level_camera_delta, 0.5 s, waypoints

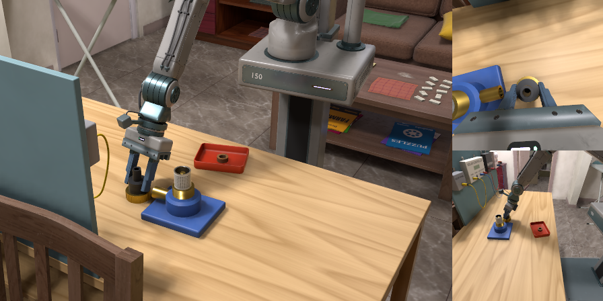R -196 747 1140, -25 91 -33, -80 0 60, 43. Base. Camera 787, 1 50 87, 100 -1 0

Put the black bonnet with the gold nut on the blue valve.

R509409494501498500494 B500500500
